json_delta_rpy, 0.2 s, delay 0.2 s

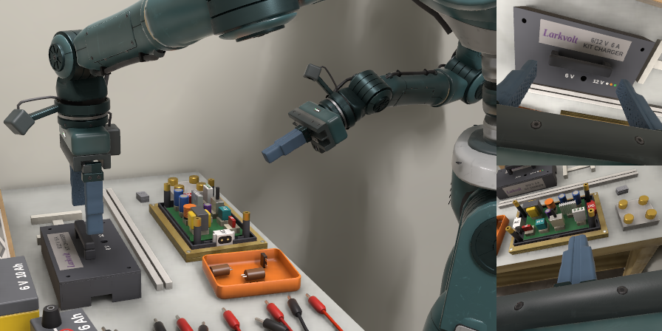R 362 27 99, 63 62 -46, 70 -71 1, 0. L 497 372 94, 1 0 -100, 70 -71 1, 98. Base. Camera -40 1138 451, 35 -89 -30, -93 -38 3

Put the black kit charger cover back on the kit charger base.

{"left": {"position": {"x": 0.0, "y": 0.0, "z": -3.1}}}
